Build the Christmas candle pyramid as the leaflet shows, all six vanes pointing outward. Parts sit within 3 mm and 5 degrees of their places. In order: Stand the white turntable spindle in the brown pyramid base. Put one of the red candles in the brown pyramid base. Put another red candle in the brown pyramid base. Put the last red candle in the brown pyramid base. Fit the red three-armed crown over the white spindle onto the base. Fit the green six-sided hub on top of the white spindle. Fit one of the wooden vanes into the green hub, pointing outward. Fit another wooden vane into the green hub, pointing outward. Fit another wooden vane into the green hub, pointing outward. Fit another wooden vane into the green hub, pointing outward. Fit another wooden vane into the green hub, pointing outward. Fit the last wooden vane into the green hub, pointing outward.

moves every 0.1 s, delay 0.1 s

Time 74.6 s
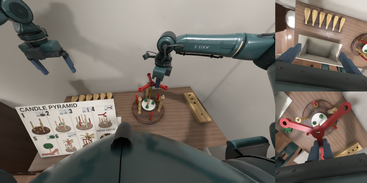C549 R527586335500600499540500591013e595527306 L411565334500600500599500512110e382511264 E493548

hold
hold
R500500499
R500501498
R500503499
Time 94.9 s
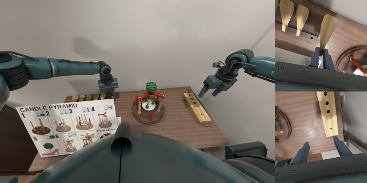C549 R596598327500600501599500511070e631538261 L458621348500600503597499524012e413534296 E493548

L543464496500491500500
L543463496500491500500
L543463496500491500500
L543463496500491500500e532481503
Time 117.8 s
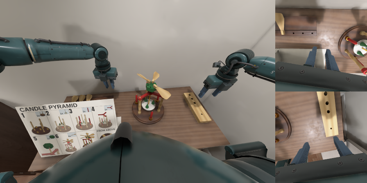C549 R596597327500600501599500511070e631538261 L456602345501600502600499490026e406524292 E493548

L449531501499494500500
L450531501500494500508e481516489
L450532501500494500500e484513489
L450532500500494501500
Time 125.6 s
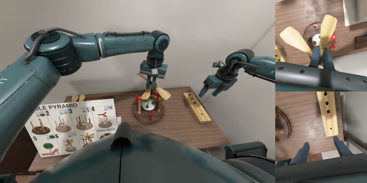C549 R596597327500600501599500511070e631538261 L517586331498600495407500536012e451526301 E493548

L500500500
L500498500
L500495500
L500491500
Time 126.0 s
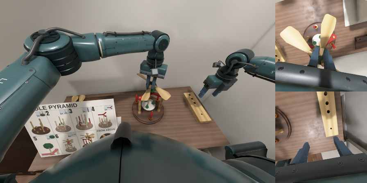C549 R596597327500600501599500511070e631538261 L517586331498600495407500536015e451526301 E493548

L499488500500499500500
L486488501500488501500e487490499
L469491503501474502500e471488499
L456502505501464502500e459493499
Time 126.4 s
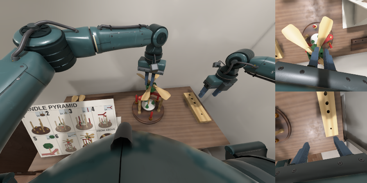C549 R595597327500600500599500511070e631538261 L512581332497600495403498524015e448523301 E493548

L451515505501460501505e455499498
L449522504502458502500
L449524504502457502500
L450524505502457502500
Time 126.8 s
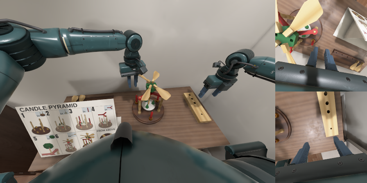C549 R596597327500600500599500511070e631538261 L491588334498600496407496463020e429522300 E493548

L449524505501457502500e464505490
L449524505501458501500e465505488
L449523505501458501505e466505486
L450523505501457502500
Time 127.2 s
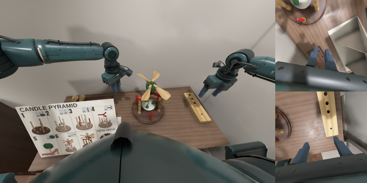C549 R596597327500600501599500511070e631538261 L468599336499600497449496414020e412525295 E493548

L450523505502457502500
L449524505502457501500
L449524505501458501500e475510484
L449523506501458501500e479508485
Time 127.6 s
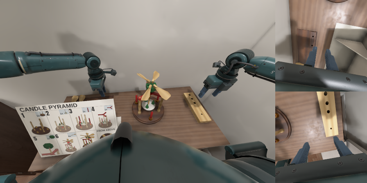C549 R596597327500600501599500511070e631538261 L446609338499600498513498401025e399529288 E493548

L450523505501458501509e481508485
L450524505501457501500e483512486
L449524505501457500500e485512487
L450523505501458500500e488512489
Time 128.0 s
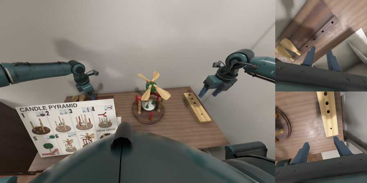C549 R596597327500600501599500511070e631538261 L423620340499600498571499429034e390534282 E493548

L450523506501458501500e492511491
L451523505501459501500
L454521505501461500500
L464516504501470500500
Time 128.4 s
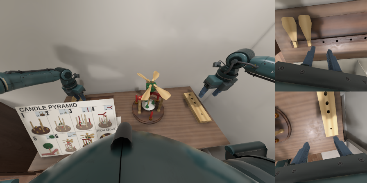C549 R596597327500600501599500511070e631538261 L400630342500600499599500486034e386539278 E493548

L477511503501481500500
L489505501501490500500
hold
hold
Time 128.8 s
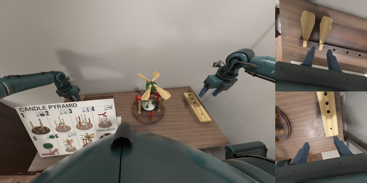C549 R596597327500600501599500511070e631538261 L392634343500600500599500512034e385544277 E493548

L500500501
hold
L500502500
L500506499500499500500
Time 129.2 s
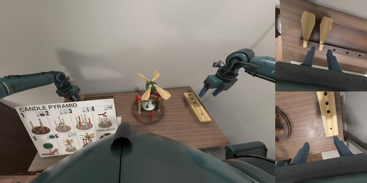C549 R596597327500600501599500511070e631538261 L392634343500600500599500512034e385544277 E493548

L500512500500498500493
L500518500
L501519500500499500500
L500513500
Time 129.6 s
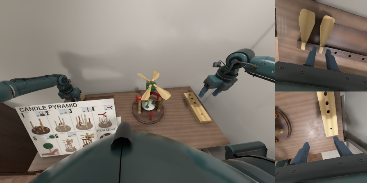C549 R596597327500600501599500511070e631538261 L392640343500600500599500514027e387547277 E493548

L500507500
L500503500
hold
hold
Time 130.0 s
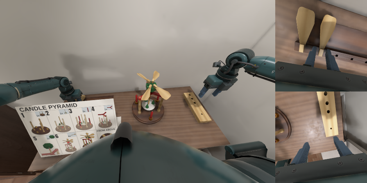C549 R596597327500600501599500511070e631538261 L392643343500600500599500514027e388549278 E493548

L500500500500500500480
hold
hold
hold
hold
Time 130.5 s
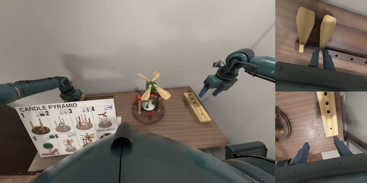C549 R596597327500600501599500511070e631538261 L392643343500600501599500514012e388549278 E493548

hold
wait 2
L500499499501500500500e499494500
L500496499503500500500e495493497
L500489500e494492496
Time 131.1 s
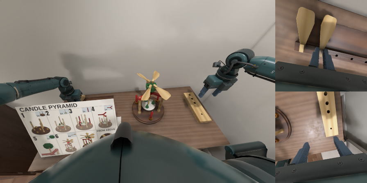C549 R596597327500600501599500511070e631538261 L392643343500600502599500514012e388549278 E493548

L500480500
L503464500
L508448500500502499500
L516442498499505500500e492469490
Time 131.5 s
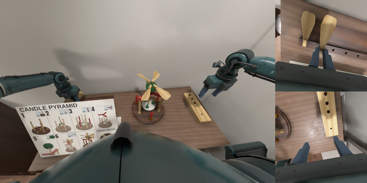C549 R596597327500600500599500511070e631538261 L393631343500600504599499514012e384543275 E493548

L523445498499508500500e497469495
L531449499499511500500
L538454498499513500500
L544459498499514500500
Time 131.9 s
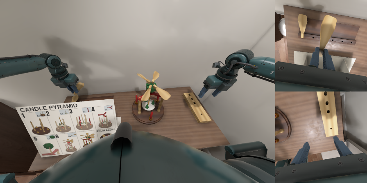C549 R596598327500600500599500511070e631538261 L404607342501600503600499500012e382530272 E493548

L548464499499516500500
L552468499500517500500e516483513
L554472498500518500500e519483515
L555476498499518500500e522486517
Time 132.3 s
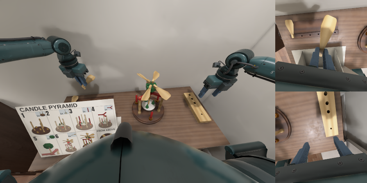C549 R596597327500600500599500511070e631537261 L426591342501600503597500476012e387522276 E493548

L557478499499519499500e526488520
L557482498499519499500e529490520
L558484498500519500500e532491520
L559486499500520500500e535493520
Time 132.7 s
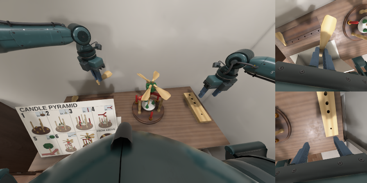C549 R596597327500600500599500511070e631538261 L451582341502600501586499449012e398516284 E493548

L559487499500520499500e537495519
L558489498500519499500e539496517
L557489498500519500500e542497515
L557490499500519500500e544499513
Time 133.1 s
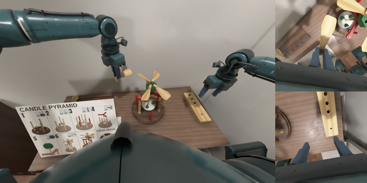C549 R596597327500600500599500511070e631538261 L477576340502600500567499425012e415514293 E493548

L557492499500519499500e546501511
L557493498500518499500e547502508
L556495498501518499500e549504506
L555499499501518499500e550506502
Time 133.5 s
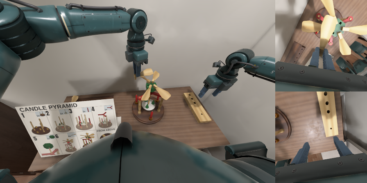C549 R596597327500600501599500511070e631538261 L503573340503600499543498410012e436514298 E493548

L552505499500518499500
L545514499500515499500
L534523499501511499500
L518520500501506500500
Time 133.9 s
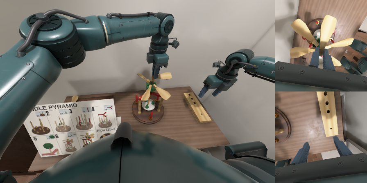C549 R596597327500600501599500511070e631538261 L524577339503600498519498402012e458519299 E493548

L505512501
L500505500
hold
hold
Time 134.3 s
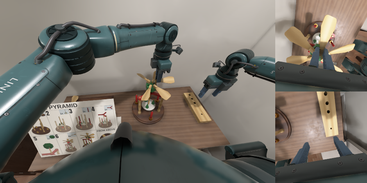C549 R596597327500600501599500511070e631538261 L527582339503600499516498401012e463523298 E493548

hold
L500501501500500499500
L499502501
L499504500501500499500
L500505500
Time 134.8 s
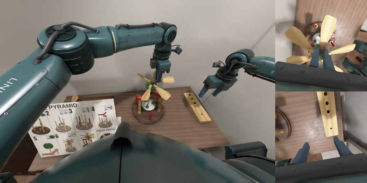C549 R596597327500600501599500511070e631538261 L527582339504600499516499401012e462523299 E493548

L500506500
L500506500
L500506500
L500505500
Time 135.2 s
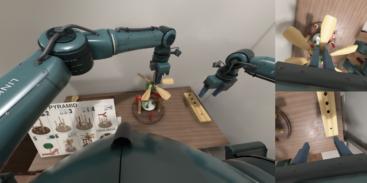C549 R596597327500600501599500511070e631538261 L527585339504600500516499401012e461524299 E493548

L500505500
L500505500
hold
hold
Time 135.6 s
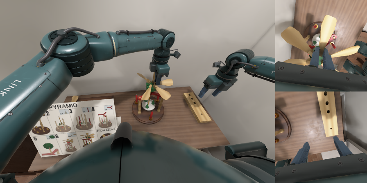C549 R596597327500600501599500511070e631538261 L527587339504600500516499401012e461526299 E493548

L500501500500500500510
L500501500500500500503
hold
L500498500
